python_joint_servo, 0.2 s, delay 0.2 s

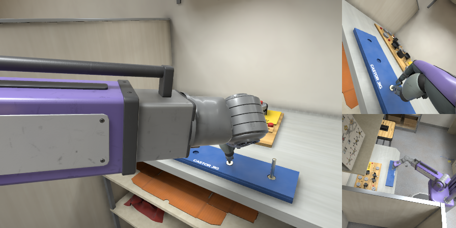R joints 37 80 51 50 -60 -88, 606 -255 55, 26 -1 -96, 85 48 22, 0, tips 15 41 122, 16 60 122, 7 33 74, -8 29 66, -17 31 58. Torso joints 598. Base. Camera 167 -401 365, 74 55 -39, 57 -82 -7
arm.servo_j([0.654, 1.396, 0.051, 0.871, -1.039, -1.528])
arm.gripper.move(0.000)
arm.move_thumb(0.015, 0.041, 0.122)
arm.move_index(0.016, 0.060, 0.122)
arm.move_middle(0.007, 0.033, 0.074)
arm.move_ring(-0.008, 0.029, 0.066)
arm.move_little(-0.017, 0.031, 0.058)
torso.move(0.598)
base.move(0.000, 0.000, 0.000)

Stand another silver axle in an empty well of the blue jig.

arm.servo_j([0.622, 1.436, 0.076, 0.719, -1.124, -1.359])
arm.move_thumb(0.016, 0.050, 0.119)
arm.move_index(0.017, 0.054, 0.120)
arm.move_middle(0.007, 0.033, 0.073)
arm.move_ring(-0.008, 0.029, 0.065)
arm.move_little(-0.016, 0.031, 0.059)
